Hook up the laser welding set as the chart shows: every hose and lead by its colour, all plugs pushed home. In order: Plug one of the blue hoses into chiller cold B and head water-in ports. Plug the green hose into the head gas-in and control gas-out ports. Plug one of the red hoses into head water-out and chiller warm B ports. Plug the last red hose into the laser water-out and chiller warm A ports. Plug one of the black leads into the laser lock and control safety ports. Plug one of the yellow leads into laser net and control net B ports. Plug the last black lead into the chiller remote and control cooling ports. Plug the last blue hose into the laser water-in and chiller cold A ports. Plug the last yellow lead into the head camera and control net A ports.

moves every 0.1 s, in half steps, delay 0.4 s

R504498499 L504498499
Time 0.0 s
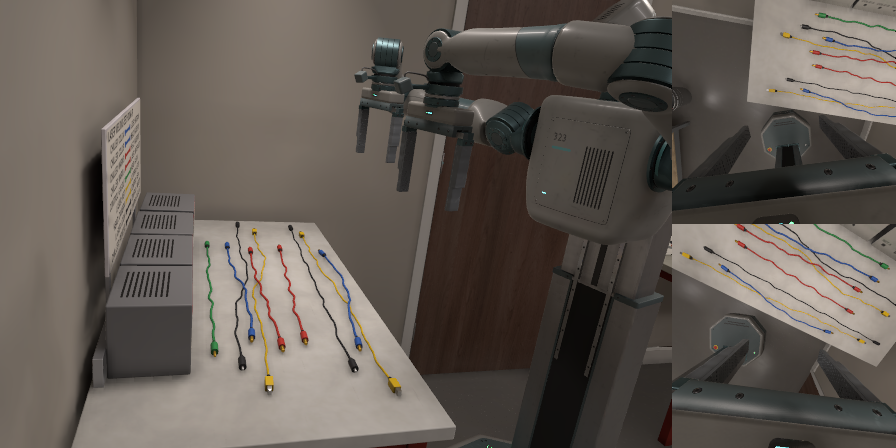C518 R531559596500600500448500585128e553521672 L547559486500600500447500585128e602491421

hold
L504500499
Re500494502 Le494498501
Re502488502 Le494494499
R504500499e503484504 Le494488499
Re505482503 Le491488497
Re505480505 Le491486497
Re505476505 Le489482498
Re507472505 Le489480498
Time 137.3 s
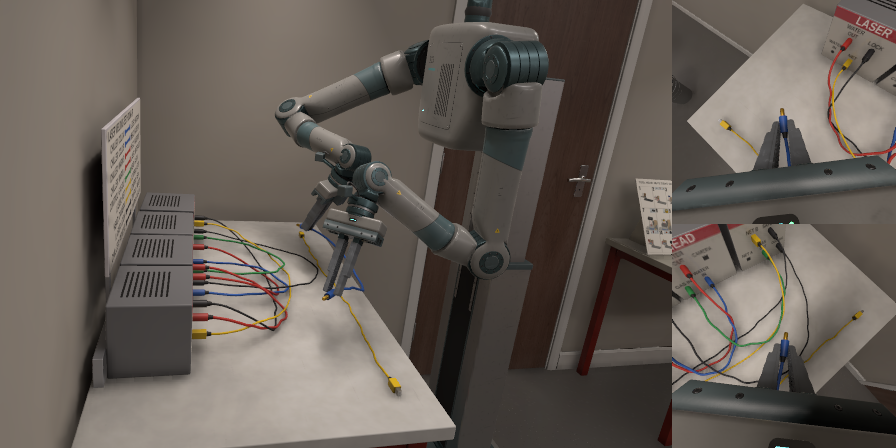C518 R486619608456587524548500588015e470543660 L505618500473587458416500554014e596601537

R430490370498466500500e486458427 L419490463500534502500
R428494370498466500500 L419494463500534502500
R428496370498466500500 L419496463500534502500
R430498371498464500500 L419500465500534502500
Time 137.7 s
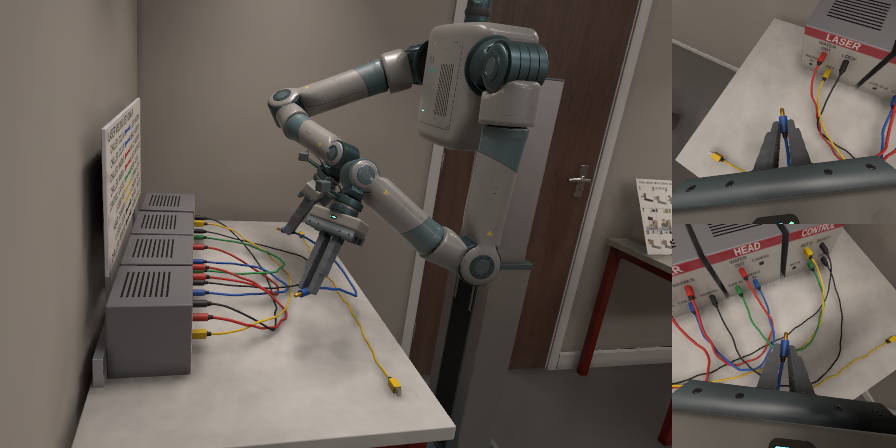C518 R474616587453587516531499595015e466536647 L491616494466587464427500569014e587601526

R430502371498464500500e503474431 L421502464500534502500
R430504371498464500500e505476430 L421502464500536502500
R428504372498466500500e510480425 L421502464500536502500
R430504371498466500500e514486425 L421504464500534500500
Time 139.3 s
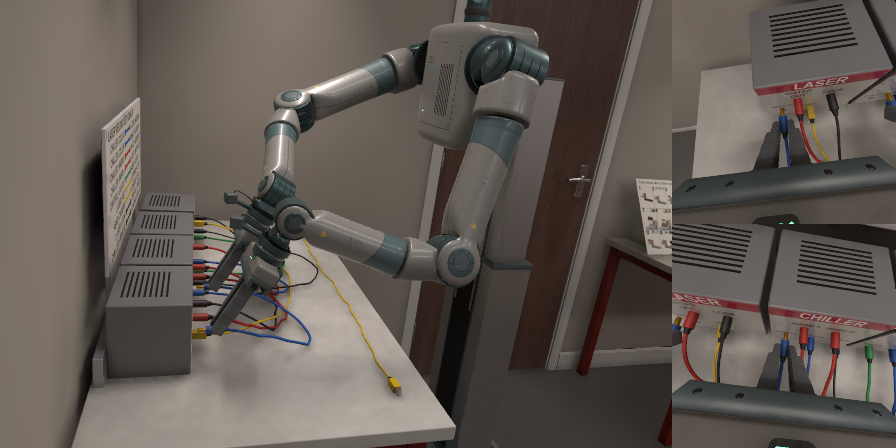C518 R440636524452587488475500597015e476538608 L452636476451587488476499597014e568592499

hold
hold
hold
hold
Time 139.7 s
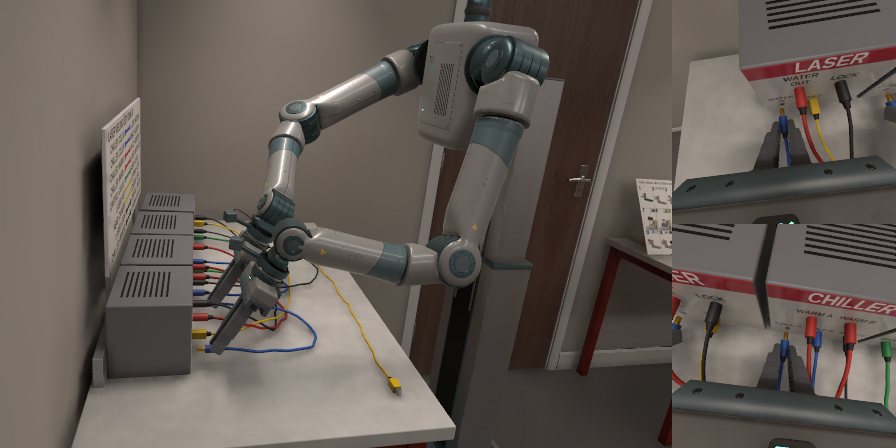C518 R440643524452587488475500597015e480542607 L452643476451587488475499597014e569593500

hold
hold
hold
hold
R501498506 L501496504
L501496506
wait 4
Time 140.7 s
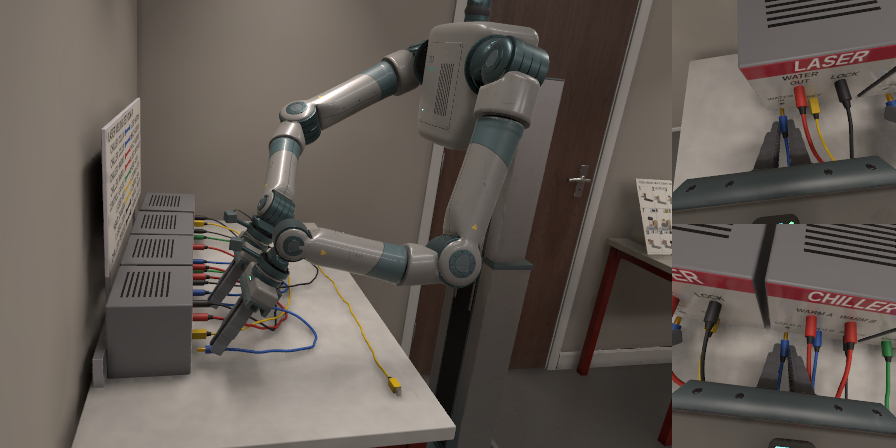C518 R440644525452587488476500597015e479542607 L452643476451587488475499597014e569593500

R492496501 L494498501
R484496499 L486498498
R477496498 L477496498
R475496496 L475496496
R475496496 L475496496
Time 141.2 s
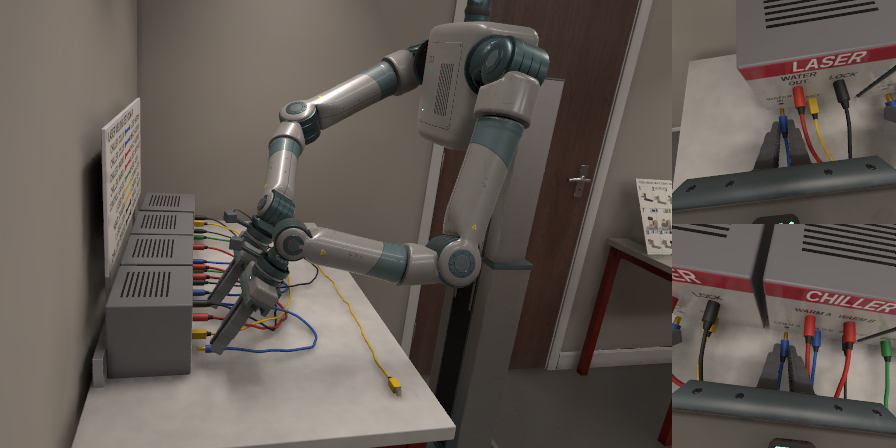C518 R440644525452587488476500597015e479543607 L452643477451587488475499597014e569593500

R475496498500500502500 L477496496
R475498498 L475496496
R473498496 L473496496
R477496498 L477496496
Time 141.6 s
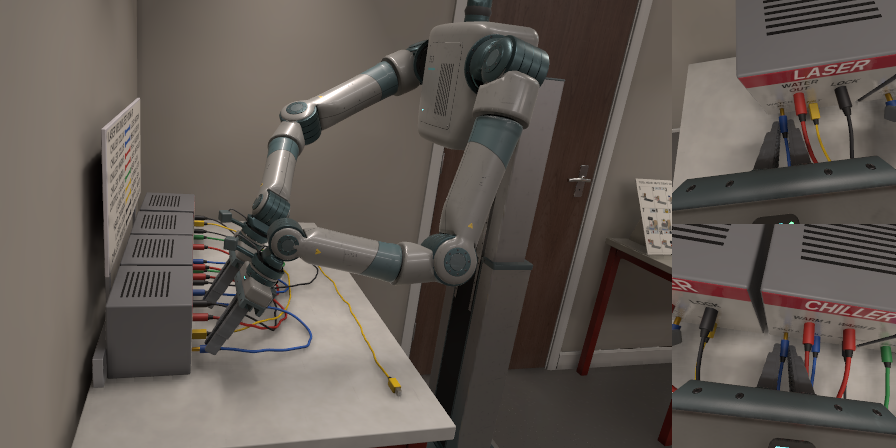C518 R437643524452587487475500597015e480542606 L449643476452587488475499597014e565592500

R475496498 L477496496
hold
hold
hold
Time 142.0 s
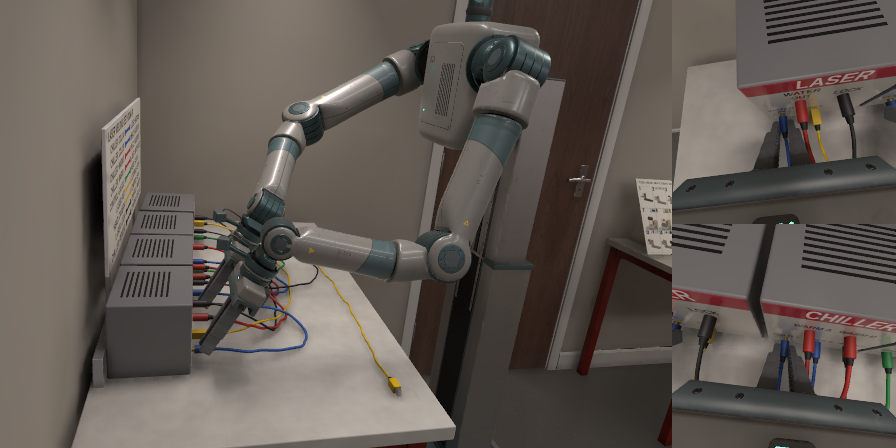C518 R435643523452587488475500597015e481543604 L447643475453587488475499597014e562590500

L486494498
hold
hold
R494498503e496494499 L496496501
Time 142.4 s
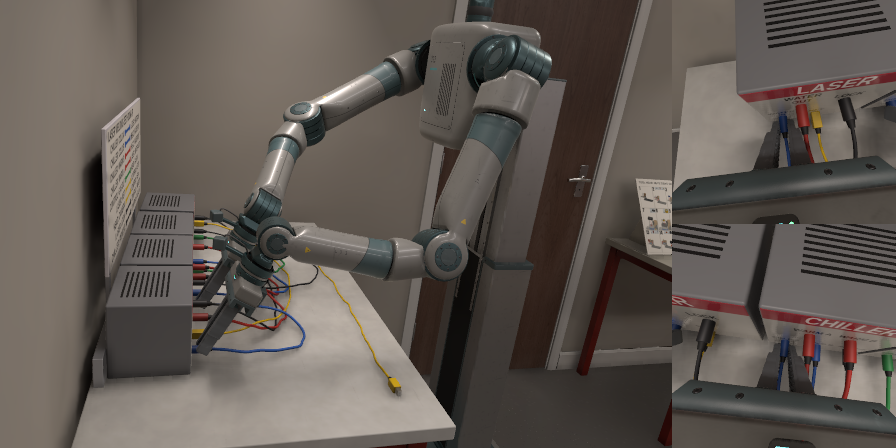C518 R434643523453587488475500597015e482543604 L446643475453588489475499597014e560590500

R503498506 L505496503
R505498507 L507496503
hold
hold
hold
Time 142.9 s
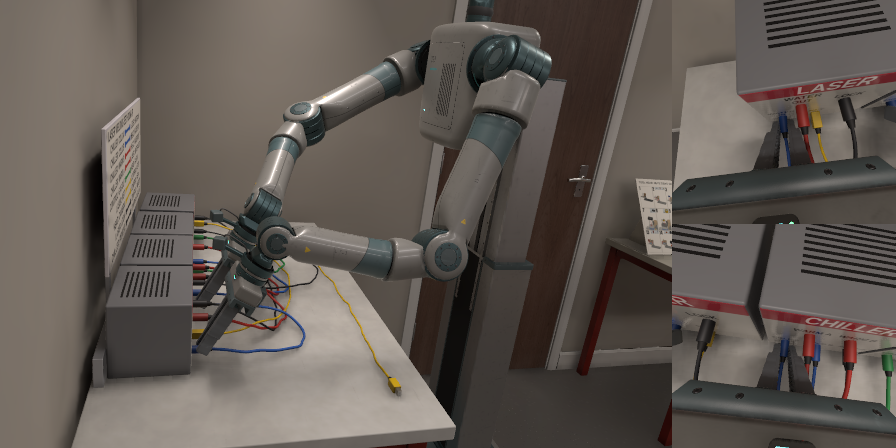C518 R434643523452587488475500597015e481542604 L446643475453587488475499597014e561591500

hold
R503498506500502500510 L503496504498500500510
R503498504500502500504 L502496502498500500504
hold
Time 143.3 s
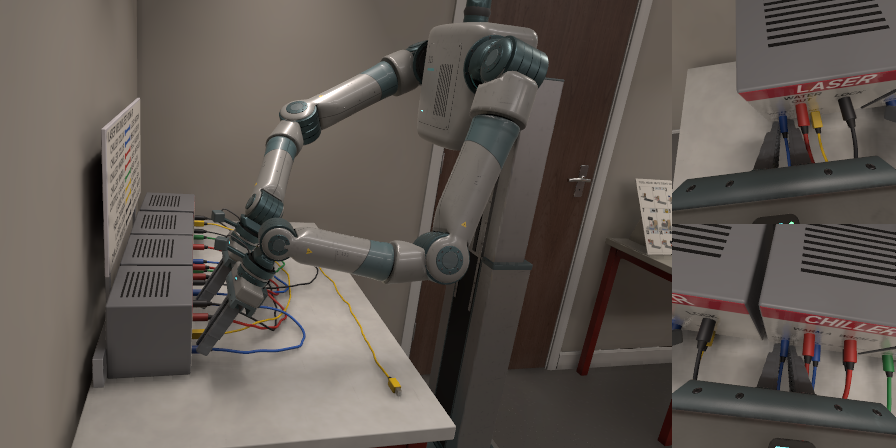C518 R434643523452587487475500597015e480542605 L446644475452587488475499597014e562591500

R502498502500500500500
R502498502
hold
hold
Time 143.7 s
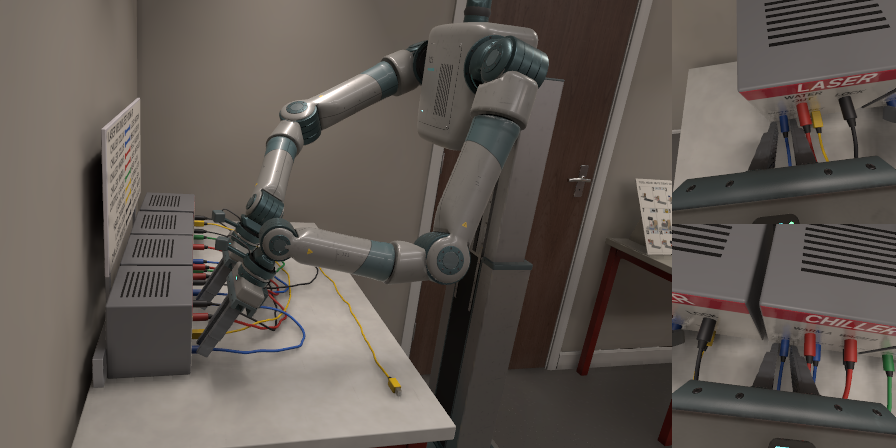C518 R434643523451587488476500597019e480542605 L446643475451587488475500597018e563591500

hold
hold
hold
R505466505 L507466503
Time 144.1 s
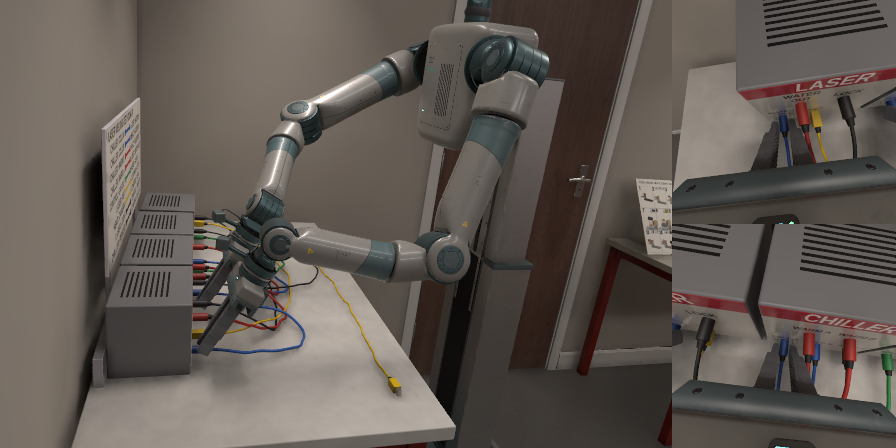C518 R434644523451587488475500597019e480542604 L446643475451587488475500597018e563591500

R511434506 L511434504
R515396508e456438527 L517396505
R521378515500502500500e451426532 L523380506500498500500
R527384542500510500500e451430545 L539386504500492500500
R535406575500518500500e453444562 L555406501500482500500
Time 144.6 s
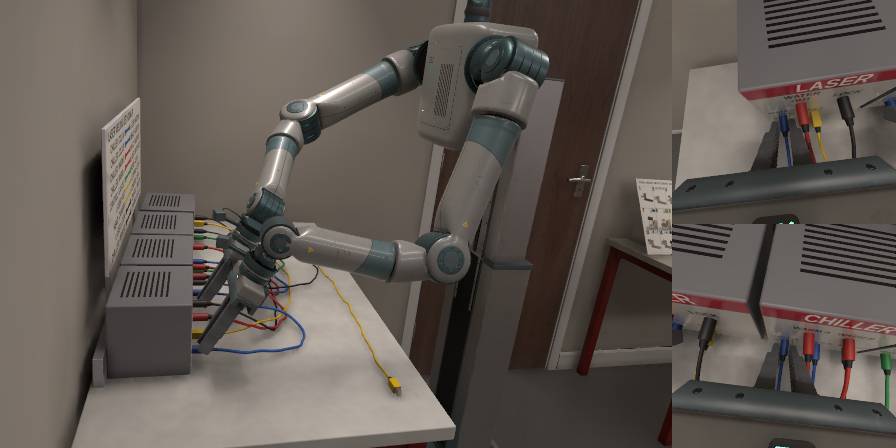C518 R434640523451587488475500597019e478540606 L447640475451586488475500597018e563591499

R538440607500526500500e460466577 L568440497500474500500
R541470629500532500503e469488584 L575470498502468500503
R541490641502534500500e476502589 L578490495500466498500
R542500645502536498500e482510590 L580500493500464498500
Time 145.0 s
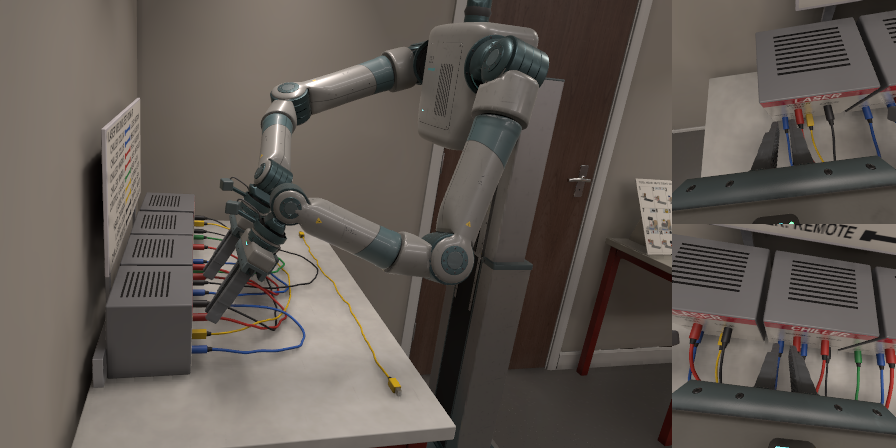C518 R438622528451586489479500598019e470528614 L452622475451586486472500596018e565591497

R540504647502536498500e486514589 L580504493500464498500
R542506647502538500500e490516591 L580504495500464500500
R542506647502538500500e495518592 L582504495500464500500
R542506647500538500500e499518591 L582504495500464500500
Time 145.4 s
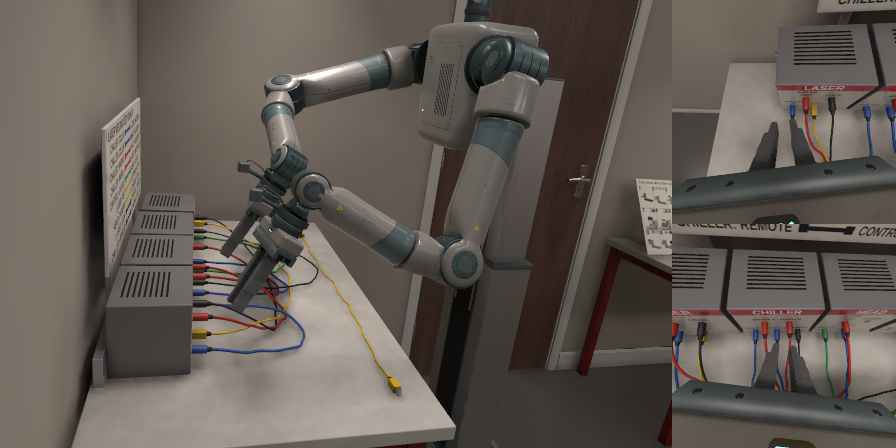C518 R445618549450586498497501600022e465527628 L464619475455587478455500589021e572594502

R542506647500538500500e501518595 L582504495500464500500
R544506647502538500500e506518596 L580504493500464498500
R544506647502536500500e509518596 L580506495500464498500
R544506645502536500500e514516599 L580506495500464498500
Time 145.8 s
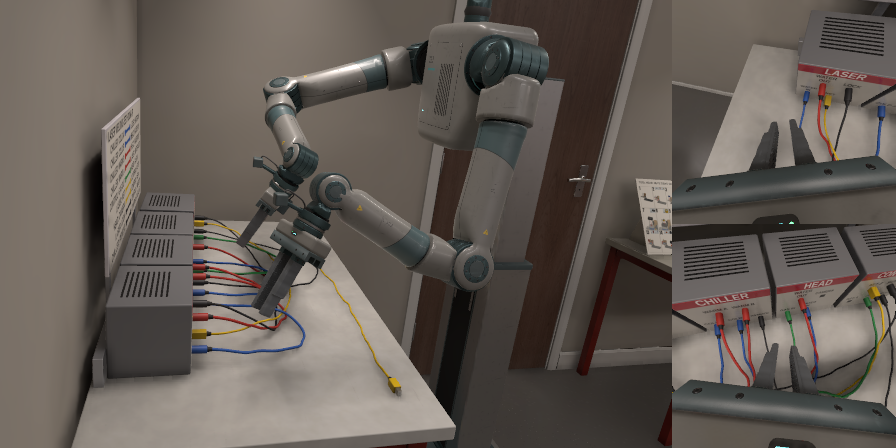C518 R451619572450587508517501599022e464529643 L477620474460587470438499579021e580597508

R544510645502536500500e518518600 L582508495500462500500
R544510643502538500500e521514604 L582510495500464500500
R544514643502538500500e527516603 L582512495498464500500
R544514643502538500500e530510607 L582516495498464498500
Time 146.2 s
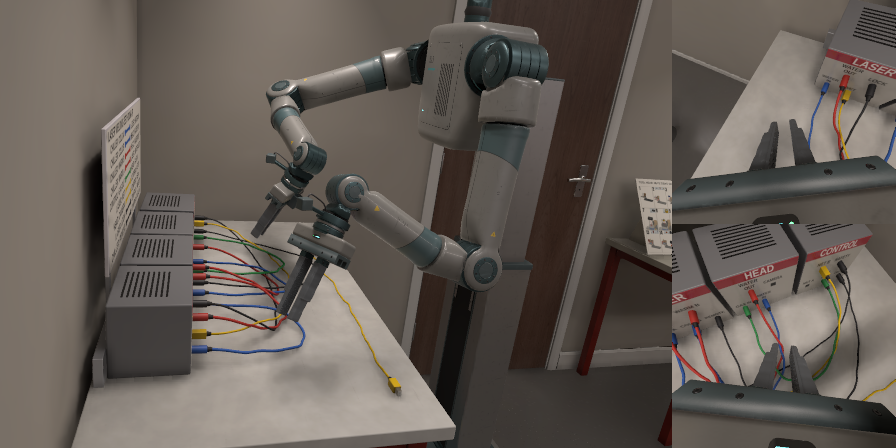C518 R458620596453587518536501593022e465532660 L490621472467587462424499565021e586599514

R544516643500536500500e535508606 L582516495500464498500
R544518643500536500500e540504607 L580516493500464498500
R543518641500536500500e544500608 L582518493500464500500
R543518641502536500500e548496606 L582518493500464500500
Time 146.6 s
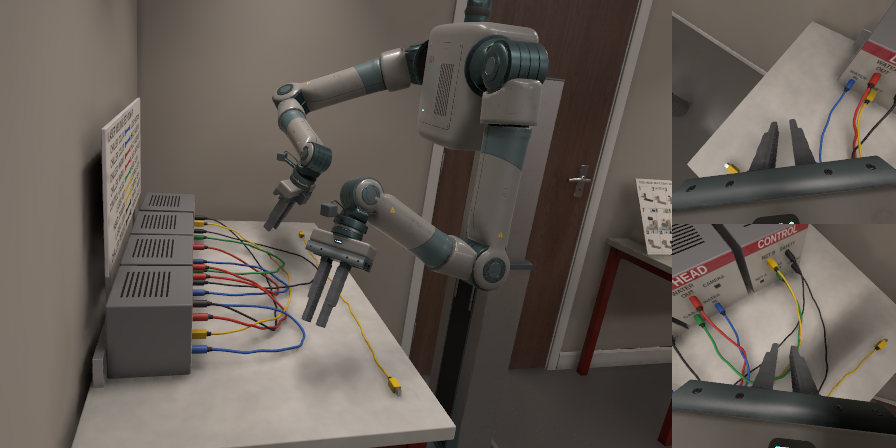C518 R464623619458587527555500584022e469535677 L503623471476587456412499548021e593601522

R543518641502536500500e554494605 L582520495500464500500
R545516639502536500500e558488606 L582518495500464500500
R545516639500536500500e564484605 L582518495500464498500
R545516639500536500500e565478601 L582518495500464498500
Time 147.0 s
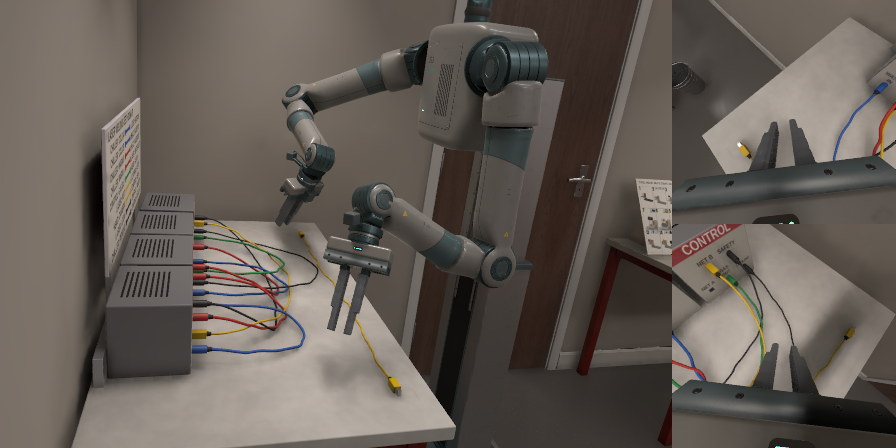C518 R471626642465587535570500571022e476535694 L515626471485587453404499529021e599601529

R545518637500536500500e566474597 L580520495500464498500
R544520631500536500500e567474588 L578522495500462500500
R538530611500540500500e555484566 L568534497500460500500
R531542588500542500500e548504543 L554544497500458500500
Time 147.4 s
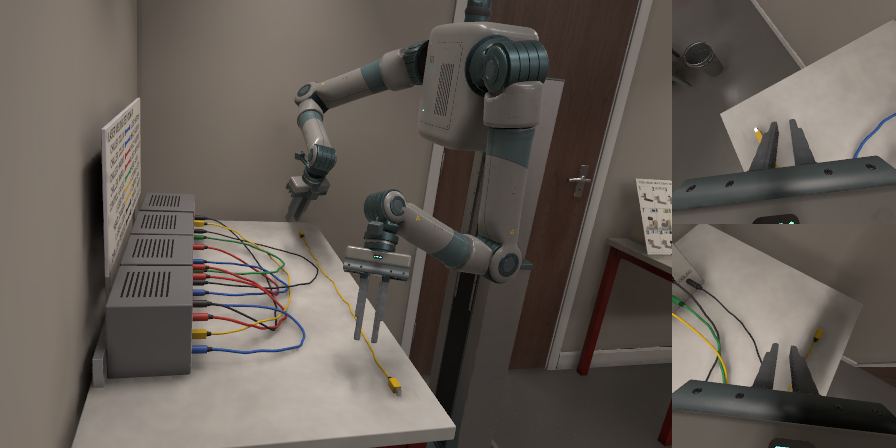C518 R478629664472587541583500555022e486533712 L528629470495587451400500510021e604601536

R519546554502538500500e534524521 L536548498500462498500
R512540526502530500500 L520542497500470498500
R507526507500518500500 L508528499500480500500
R504512499
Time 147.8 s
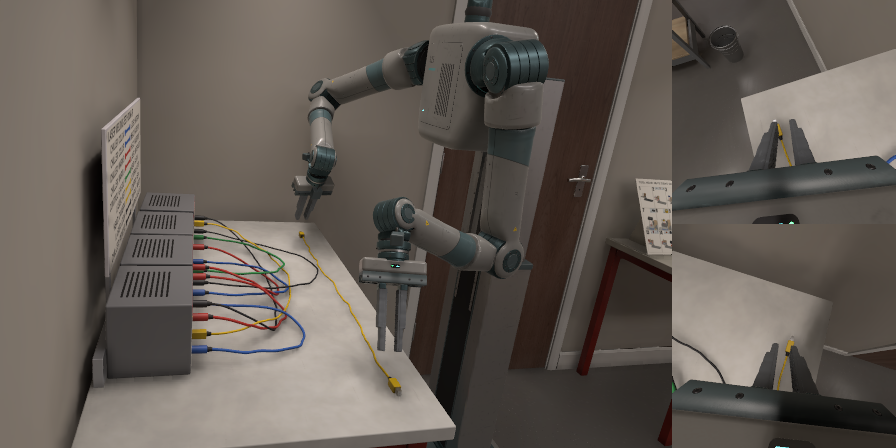C518 R484634684482587546593500536022e496530724 L540634469506587451401500488021e606600542

R504504499500504502500
R504500499
hold
hold
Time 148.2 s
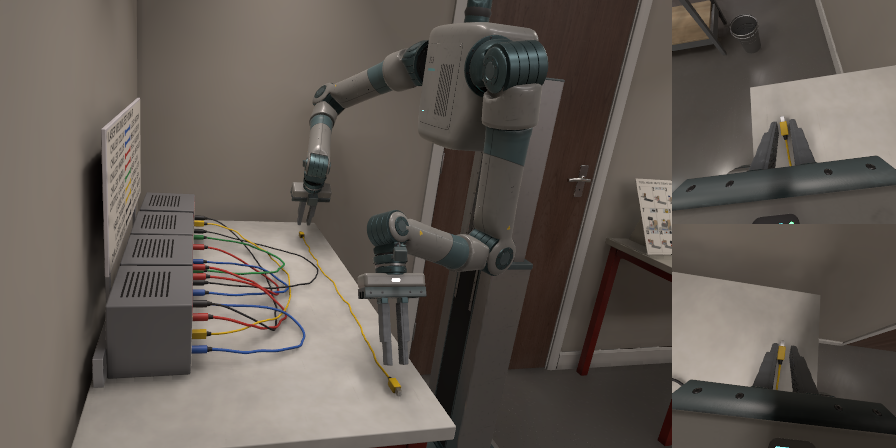C518 R485639687489587549597500523022e498533725 L542639469513587452403500474021e603601546

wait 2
L502500498
R501498496 L503502495
hold
R501498496 L503502495
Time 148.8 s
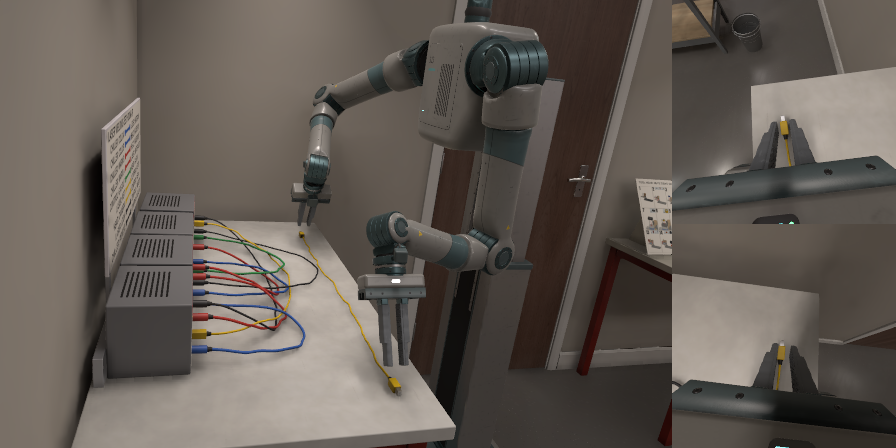C518 R485640687488586549597500522022e498534724 L542639469513587452404500474021e603601546

hold
hold
hold
R497512496500498500500e506514497 L498514498
R491526493500496500500e509526492 L493528497
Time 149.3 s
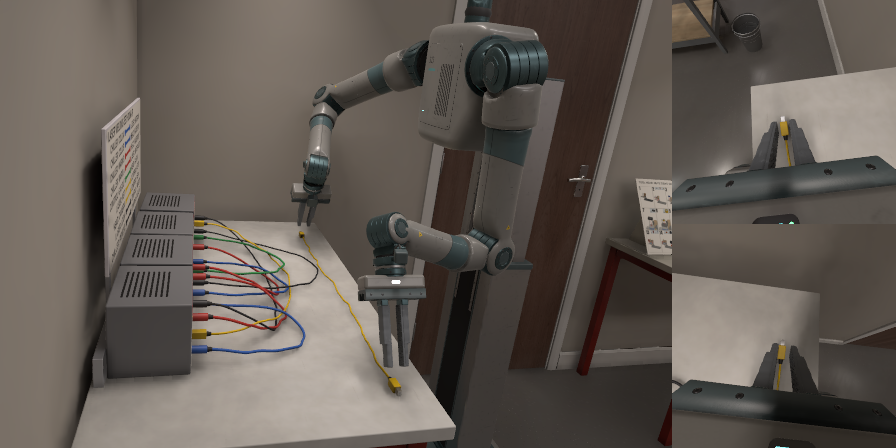C518 R485640687488586549597500523022e498534724 L542640469513587452404500474021e603601545

R487534492500496500500e508530489 L491534495
R487532492500496500500 L491534495
R491526493 L495528497
R497522496e507520495 L500524498
R506514499e514518502 L506516501
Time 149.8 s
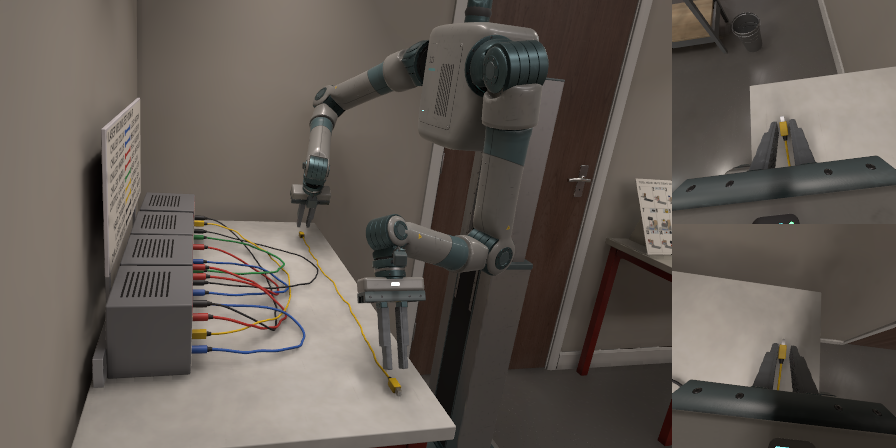C518 R484642686488587549597500524022e499537723 L541642469513587452404500474021e603600545

R512506502e519516507 L512508502
R519504503 L519508503500500500500
R523506504 L521508505
R523508504 L523510504
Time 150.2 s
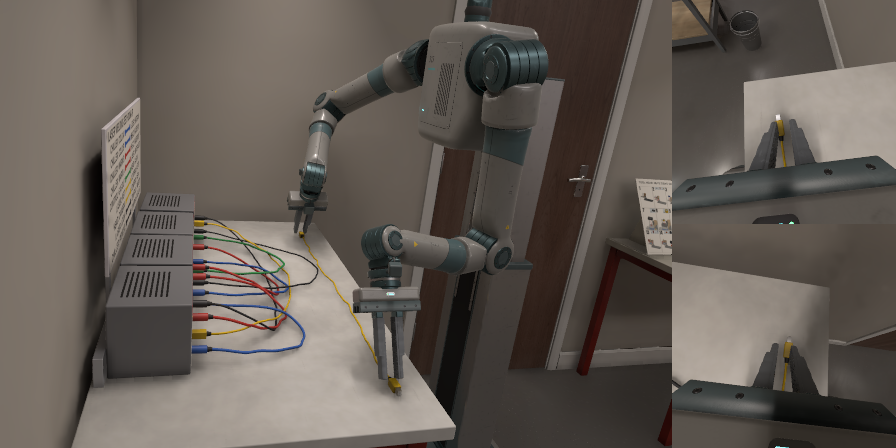C518 R482647685488587549597500525022e500540722 L540647468513587452404500474022e602600546

R521512505 L521514505
R512514502 L514516502
R509512503 L508514501
R506508501 L506510501
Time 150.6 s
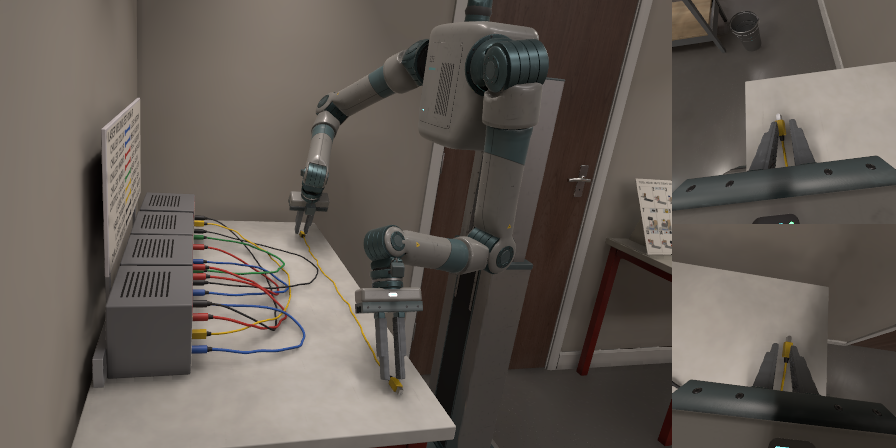C518 R484647686487586549597500525022e502541723 L542647469513587452404500474022e605600547

R506506501e508510501 L506510501
R506504499e508510501
hold
hold
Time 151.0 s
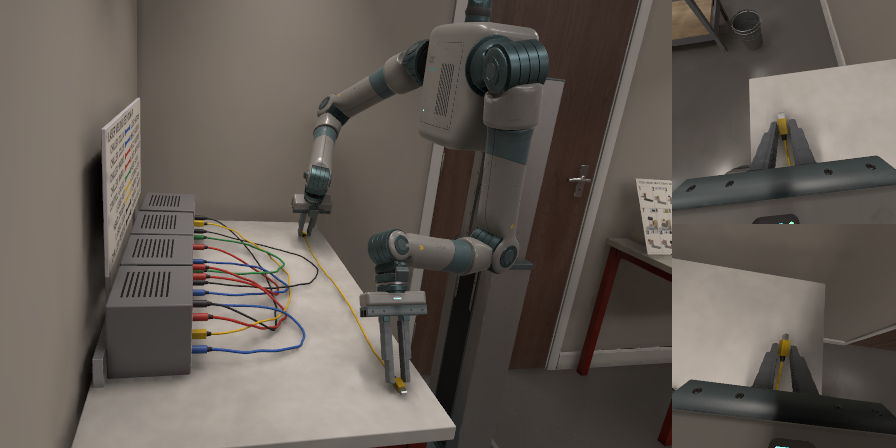C518 R486649687488587548597500525022e503543723 L544649469513587452404500474021e606600547

hold
hold
R502498498500500500479 L502500498500500500479
hold
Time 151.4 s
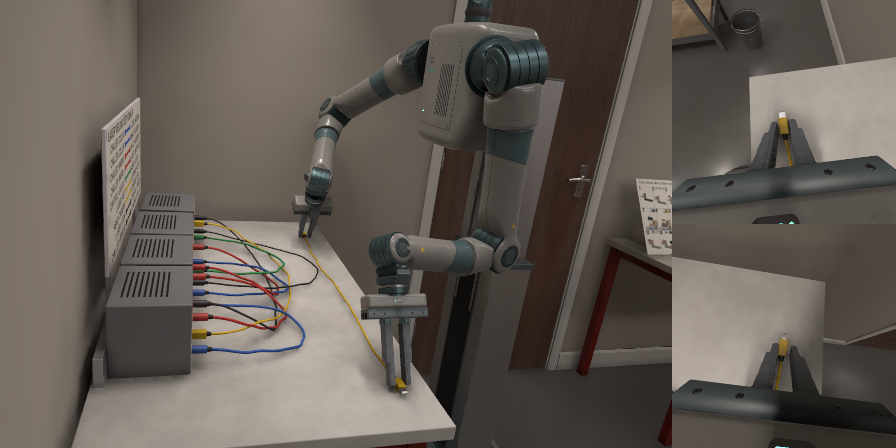C518 R487650687487587548597500525022e504544724 L545650470513587452404500474021e607600548

hold
hold
hold
hold
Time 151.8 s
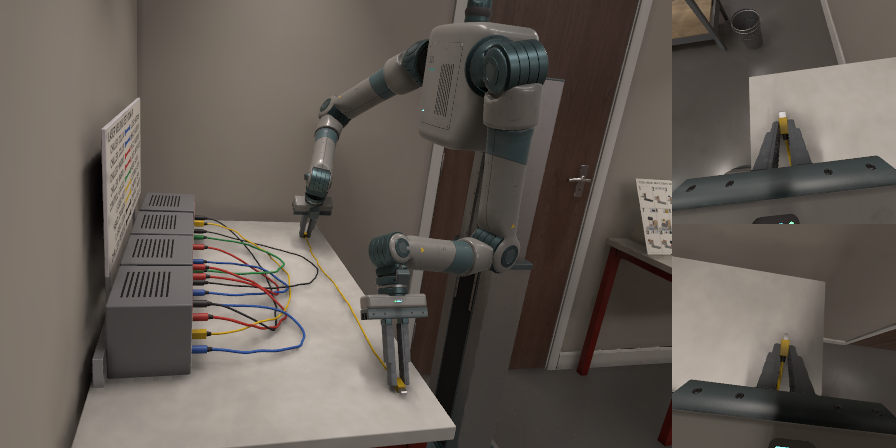C518 R487650687488587548597500525015e504544723 L545650469513587452404500474015e607600548

R502498500500500500510
R502498500500500500508
hold
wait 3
R500474500
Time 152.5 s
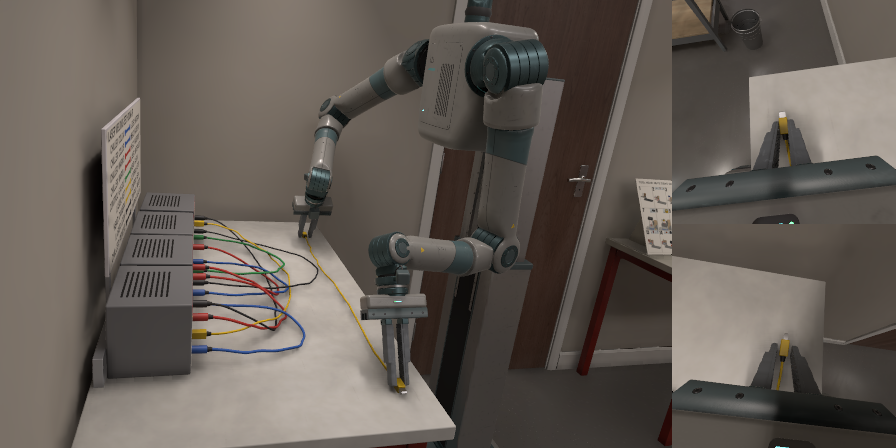C518 R487650687488587548597500525023e504544724 L545650469513587452404500474015e607600548

R500452502500500500497
R499438504
R501440504
R501458504
R502476502
hold
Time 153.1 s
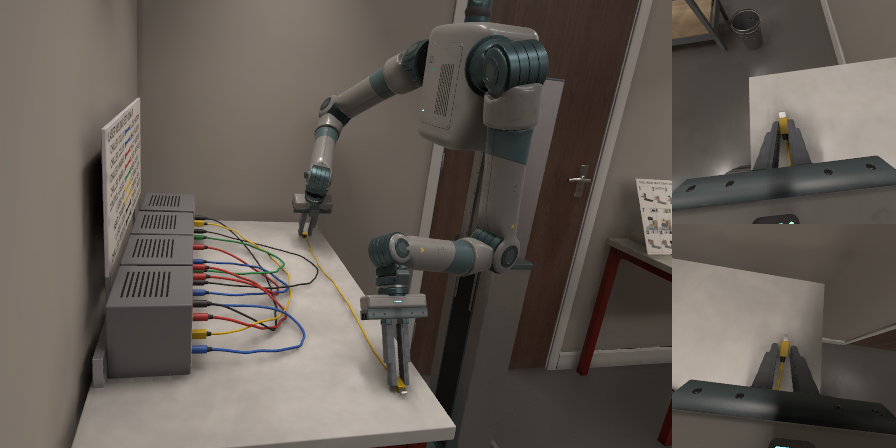C518 R487646687488587548597500525020e505541726 L545650469513587452404500474015e607600548

hold
hold
hold
hold
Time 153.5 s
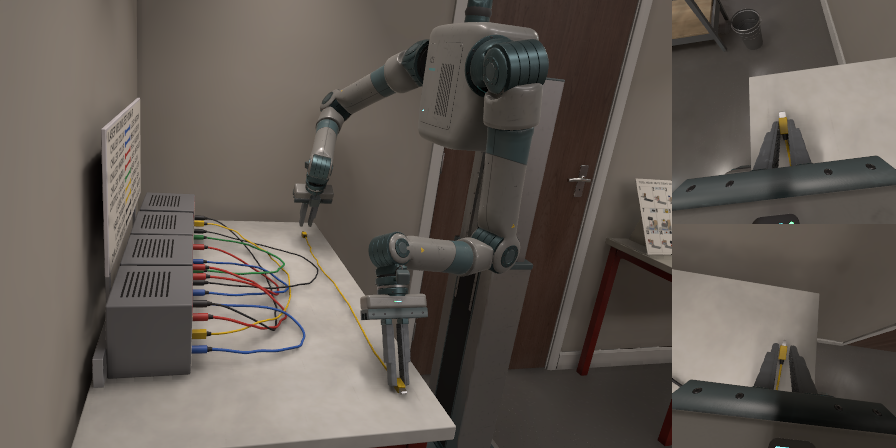C518 R486640688488587548597500525020e505538728 L545650469513587452404500474015e607600548

R508512499
R514526498
R518534497
R516532497
R512528498e498514490
R506524499e496510490
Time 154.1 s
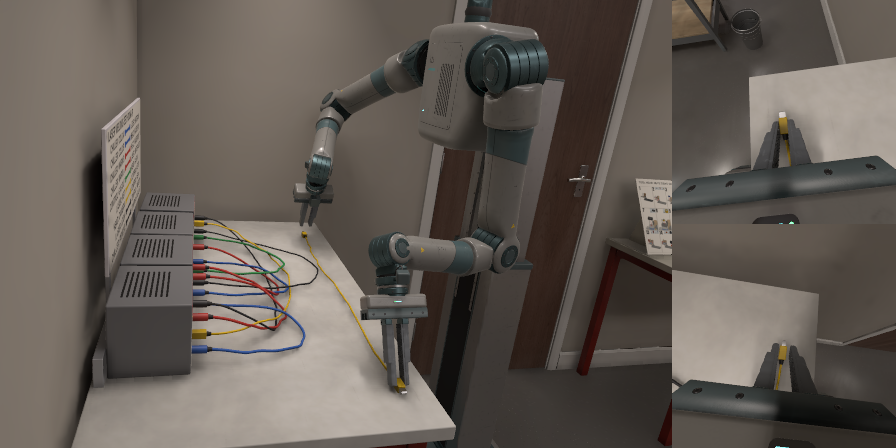C518 R487641688488587548597500525020e505539727 L545650469513587452404500474015e607600548

R498514498e494506491
R491506495e493502493
R485504494
R481506493
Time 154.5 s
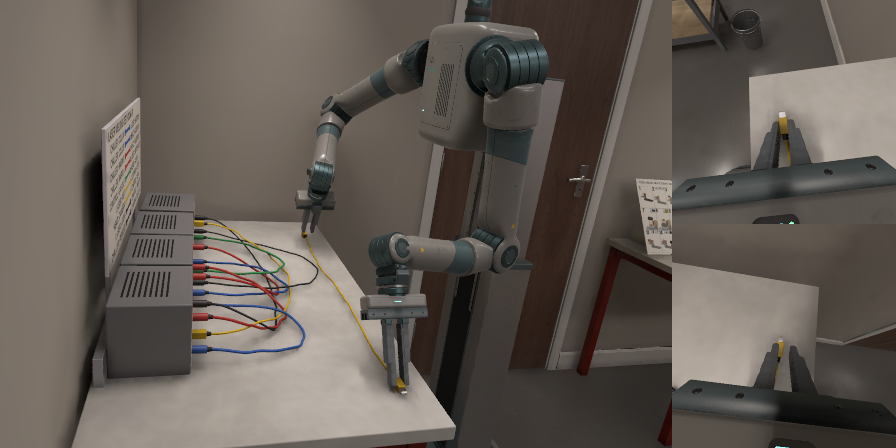C518 R489647688488587548597500525020e505542726 L545650469513587452404500474015e607600548

R481508493
R485512494
R493514497
R496512499500500500500
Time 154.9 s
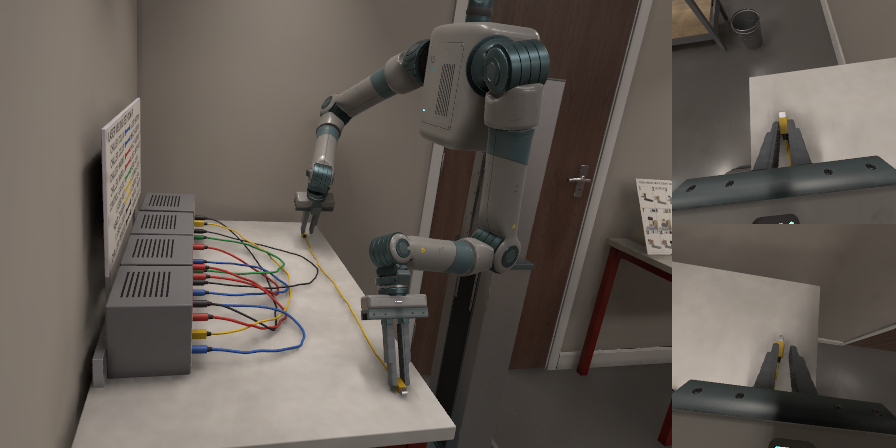C518 R487646687488586549597500525020e504542725 L545650469513587452404500474015e607600548

R498508498
R500506498
R502504498
hold
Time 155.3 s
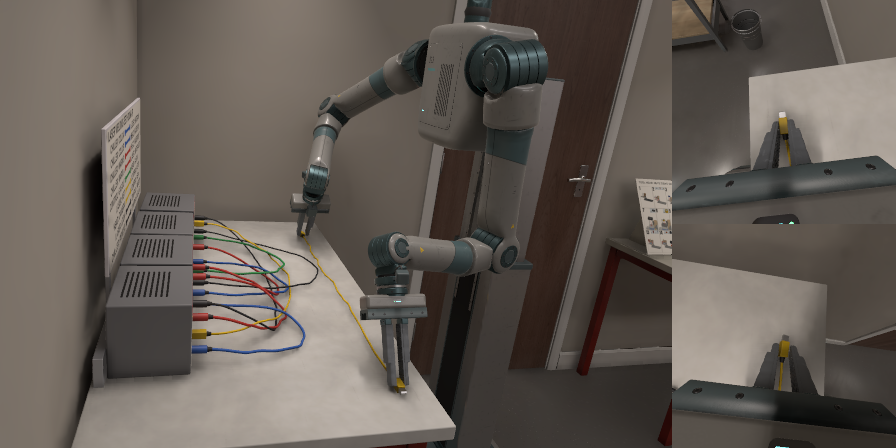C518 R485649687488587548597500525020e504543724 L544650469513587452404500474015e607600548

hold
hold
R502498500500500500480
hold
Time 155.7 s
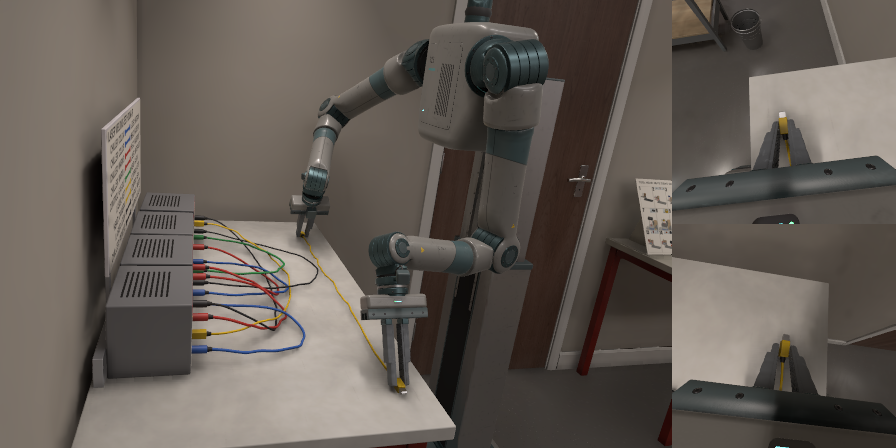C518 R485650686488587548597500525020e504544723 L545650469513587452404500474015e607600548

hold
hold
hold
hold
R503466495500496502500 L501466504500504500500
